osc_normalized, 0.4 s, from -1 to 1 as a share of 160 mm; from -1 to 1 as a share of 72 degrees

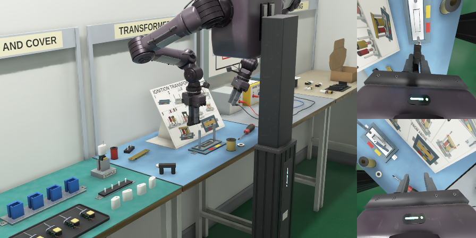R 286 -312 162, 27 33 -91, 77 -63 0, 40. L 276 30 154, 0 0 -100, -98 18 0, 17. Base. Camera -913 1665 774, 59 -75 -29, -79 -61 -1

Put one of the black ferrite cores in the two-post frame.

[0.001, -0.004, -0.001, 0.000, 0.000, 0.000, 0.28, -0.058, -0.440, -0.049, -0.004, -0.003, 0.079, 1.00, 0.000, 0.000, 0.000]
